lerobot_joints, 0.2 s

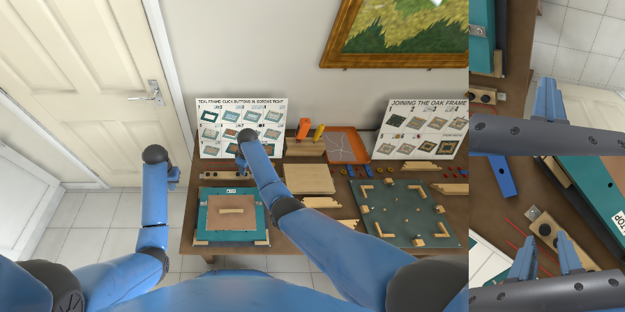R joints -18 31 59 0 -90 -39, 589 -49 54, 0 0 -100, -84 54 0, 31. L joints 6 8 101 0 -109 -6, 481 256 97, 0 0 -100, 0 100 0, 0. Torso joints 711. Base. Head 0 55. Camera 102 0 856, 57 0 -82, 0 -100 0
{"right_j1.pos": -18.1, "right_j2.pos": 30.9, "right_j3.pos": 59.5, "right_j4.pos": 0.3, "right_j5.pos": -90.4, "right_j6.pos": -39.3, "right_grip.pos": 33, "left_j1.pos": 5.7, "left_j2.pos": 8.4, "left_j3.pos": 100.7, "left_j4.pos": -0.1, "left_j5.pos": -108.9, "left_j6.pos": -5.6, "left_grip.pos": 0, "t1.pos": 711.1, "forward.pos": 0.0, "left.pos": 0.0, "turn_left.pos": 0.0, "pan.pos": -0.1, "tilt.pos": 55.0}

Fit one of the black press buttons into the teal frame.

{"right_j1.pos": -17.8, "right_j2.pos": 30.9, "right_j3.pos": 57.1, "right_j4.pos": -0.2, "right_j5.pos": -88.2, "right_j6.pos": -51.1, "right_grip.pos": 33, "left_j1.pos": 5.7, "left_j2.pos": 8.4, "left_j3.pos": 100.7, "left_j4.pos": -0.1, "left_j5.pos": -108.9, "left_j6.pos": -5.6, "left_grip.pos": 0, "t1.pos": 711.1, "forward.pos": 0.0, "left.pos": 0.1, "turn_left.pos": 0.0, "pan.pos": -0.2, "tilt.pos": 55.0}
